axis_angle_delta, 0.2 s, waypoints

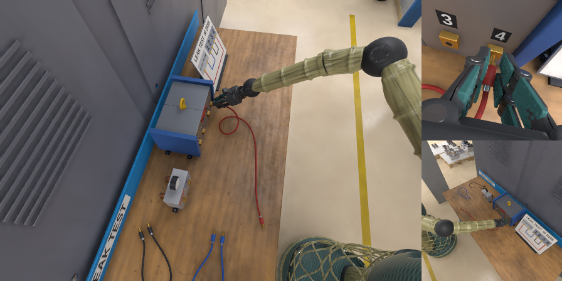R 922 -626 82, 71 6 -70, 9 -100 0, 17. Base. Camera 669 46 1066, 20 -40 -89, -94 -33 -6

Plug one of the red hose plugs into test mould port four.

position: 0.5 0.0 0.1; rotation: -0.17 -0.98 0.11 0.1; gripper: 0.0
base: 0.0 0.0 0.0
